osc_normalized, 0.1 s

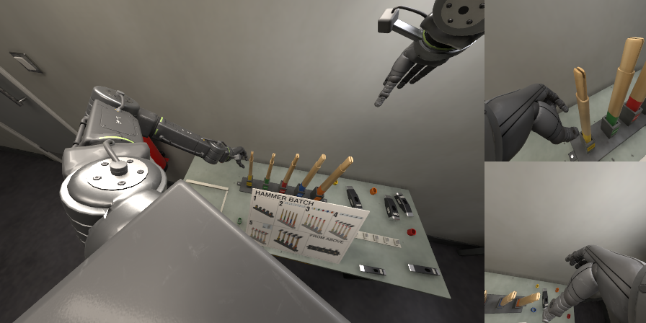R 569 7 627, 0 0 -100, 100 0 0, 81, tips 13 -10 103, 18 89 104, 3 90 105, -11 90 102, -24 88 86. L 441 299 225, 14 -43 -89, -93 -36 3, 19, tips 13 -16 104, 13 -60 105, 6 -36 58, -9 -35 51, -18 -33 45. Base. Head 39 55. Camera 110 47 835, 44 36 -82, 63 -78 0

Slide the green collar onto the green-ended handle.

[-0.002, 0.001, 0.001, 0.000, 0.000, 0.000, -1.00, 0.000, 0.000, 0.000, 0.000, 0.000, 0.000, 0.000, 0.000, 0.000, 0.000, 0.000, 0.000, 0.000, 0.000, 0.000, -0.009, 0.018, 0.009, 0.000, 0.000, 0.000, 0.55, 0.000, 0.000, 0.000, 0.000, 0.000, 0.000, 0.000, 0.000, 0.000, 0.000, 0.002, 0.014, 0.000, 0.000, 0.000, 0.000, 0.000, 0.000, 0.000, 0.000]
